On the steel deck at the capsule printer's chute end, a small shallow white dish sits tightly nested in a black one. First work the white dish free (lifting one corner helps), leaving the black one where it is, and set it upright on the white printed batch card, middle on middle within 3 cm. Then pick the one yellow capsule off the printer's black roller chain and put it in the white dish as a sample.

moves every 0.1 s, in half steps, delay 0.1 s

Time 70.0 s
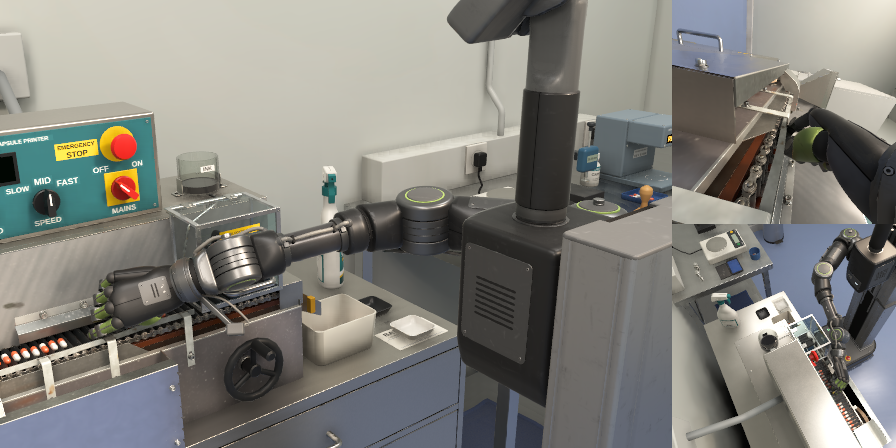C520 R416624495432555549434484426000t524561606i526577613m506550571r488546564l474544558e535593521

Rt501500500
hold
hold
R500498500
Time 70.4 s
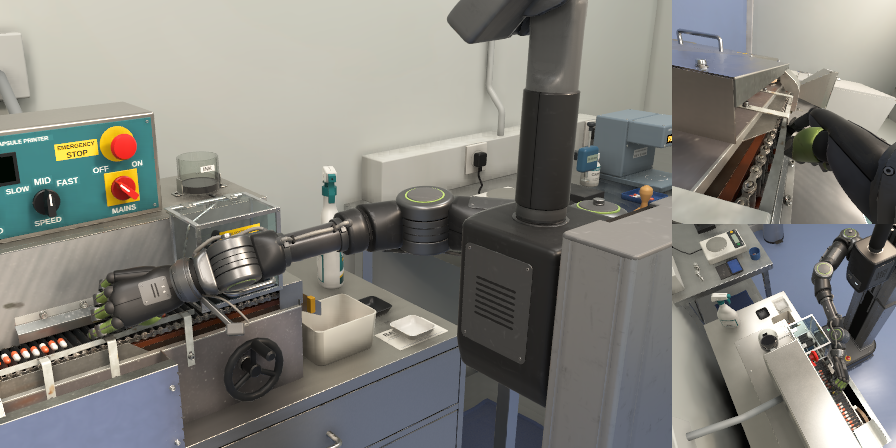C520 R416624495432555549434484426000t525561606i526577613m506550571r488546564l474544558e535593521

R500496500
R500494500
R502494498t499499501
R502494498t498499501
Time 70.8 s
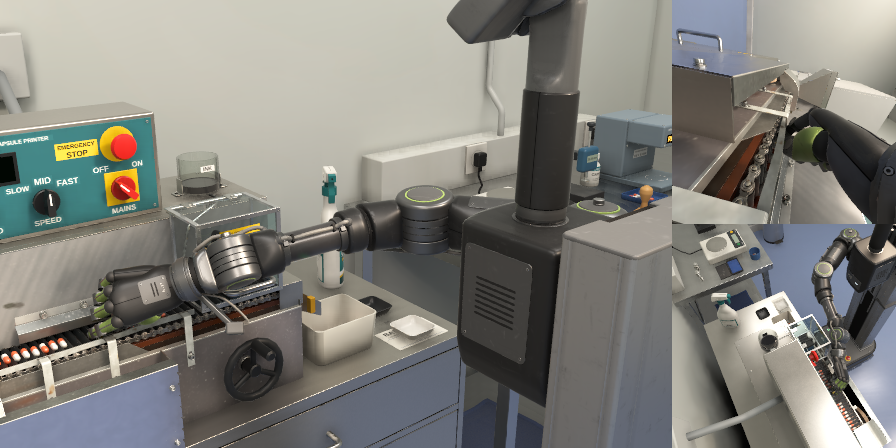C520 R416623495432555549434484426000t525561606i526577613m506550571r488546564l474544558e535592521

Rt499499501
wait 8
Rt501499500i499499500
hold
hold
hold
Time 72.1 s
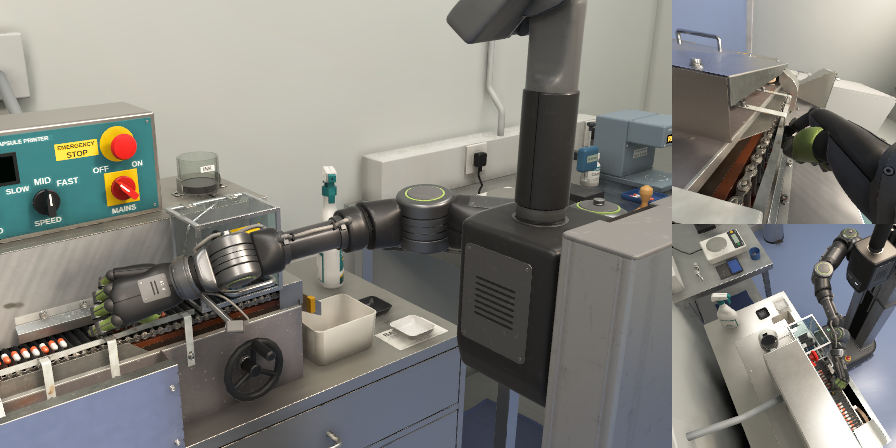C520 R416623495432555549434484426000t525559607i525575613m506550571r488546564l474544558e535592521

Ri500499500
hold
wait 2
Ri499499500
hold
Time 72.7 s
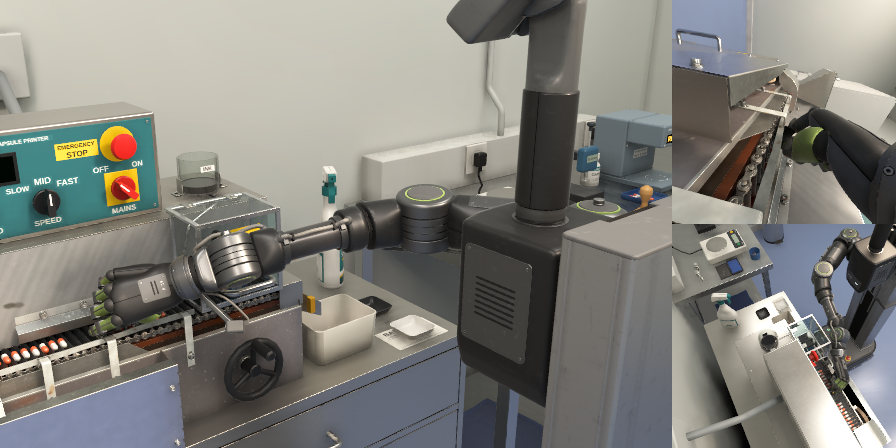C520 R416623495432555549434484426000t525558607i525575613m506550571r488546564l474544558e535592521

Ri500499500
Ri500499500
hold
R502498500498500500500i500499500
